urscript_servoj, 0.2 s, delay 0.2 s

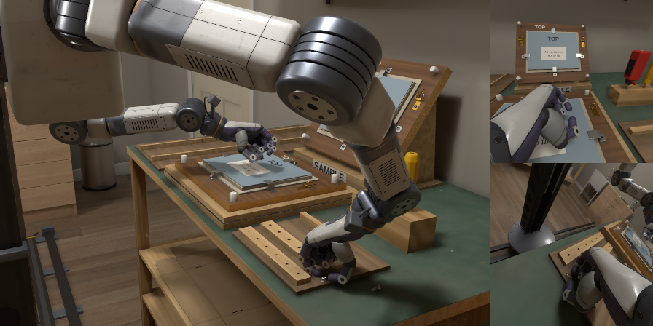R joints 74 56 -117 83 -50 55 65, 417 -304 7, 0 -1 -100, -45 89 -1, 5, tips 17 32 107, 18 61 107, 6 44 71, -10 40 65, -22 39 59. L joints 3 33 -28 112 16 -35 62, 527 113 109, 29 -62 -73, -96 -17 -24, 4, tips 17 -33 107, 18 -61 108, 7 -43 74, -10 -40 66, -22 -39 59. Torso joints 821. Base. Camera -82 -974 493, 43 85 -30, 89 -45 0
servoj([1.2884, 0.9795, -2.0488, 1.4524, -0.8689, 0.9677, 1.1399]) # right
rq_move(242) # right
set_thumb([0.017, 0.032, 0.107]) # right
set_index([0.018, 0.061, 0.107]) # right
set_middle([0.006, 0.044, 0.071]) # right
set_ring([-0.010, 0.040, 0.065]) # right
set_little([-0.022, 0.039, 0.059]) # right
servoj([0.0564, 0.5779, -0.4882, 1.9608, 0.2804, -0.6046, 1.0834]) # left
rq_move(243) # left
set_thumb([0.017, -0.033, 0.107]) # left
set_index([0.018, -0.061, 0.108]) # left
set_middle([0.007, -0.043, 0.074]) # left
set_ring([-0.010, -0.040, 0.066]) # left
set_little([-0.022, -0.039, 0.059]) # left
set_torso([0.821])
set_base([0.000, 0.000, 0.0000])

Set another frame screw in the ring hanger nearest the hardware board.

servoj([1.2840, 0.9751, -2.0487, 1.4456, -0.8684, 0.9662, 1.1369]) # right
rq_move(255) # right
set_thumb([0.017, 0.037, 0.106]) # right
set_index([0.018, 0.057, 0.108]) # right
set_middle([0.006, 0.043, 0.075]) # right
set_ring([-0.010, 0.040, 0.066]) # right
set_little([-0.021, 0.039, 0.060]) # right
servoj([0.0582, 0.5770, -0.4891, 1.9590, 0.2809, -0.6052, 1.0830]) # left
set_middle([0.007, -0.044, 0.073]) # left
set_ring([-0.010, -0.040, 0.065]) # left
set_little([-0.021, -0.039, 0.059]) # left
